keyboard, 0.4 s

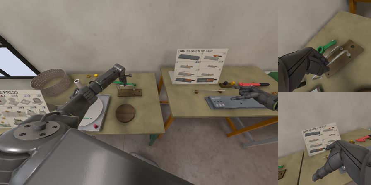R 493 381 299, -65 62 43, 56 0 83, 56, tips 13 -7 104, 13 86 105, 6 37 62, -9 34 55, -18 33 50. L -128 604 563, 0 95 -30, 2 -30 -95, 0, tips 13 -33 104, 20 -46 105, 6 -47 105, -8 -33 50, -18 -33 45. Base. Head 21 52. Camera 759, 0 78 62, 100 0 0

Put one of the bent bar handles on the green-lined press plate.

R> x1 L> a69 r12 s42 e2 x1 ring 0 -1 -1 little 0 -1 -1
